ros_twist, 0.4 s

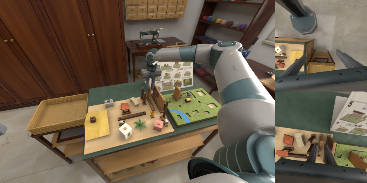R 645 -402 921, -1 0 -100, -22 -98 0, 26. L 463 317 1150, 0 0 -100, 0 100 0, 128. Base. Head -27 41. Camera 131 -38 1451, 66 -34 -67, -45 -89 0

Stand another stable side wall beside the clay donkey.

right_twist: {linear: {x: -0.001, y: 0.000, z: -0.009}, angular: {x: 0.00, y: 0.00, z: 0.00}}
right_gripper: {position: 0.026}
left_twist: {linear: {x: 0.000, y: 0.000, z: 0.000}, angular: {x: 0.00, y: 0.00, z: 0.00}}
left_gripper: {position: 0.128}
cmd_vel: {linear: {x: 0.000, y: 0.000}, angular: {z: 0.000}}
head: {pan: 0.00, tilt: 0.00}
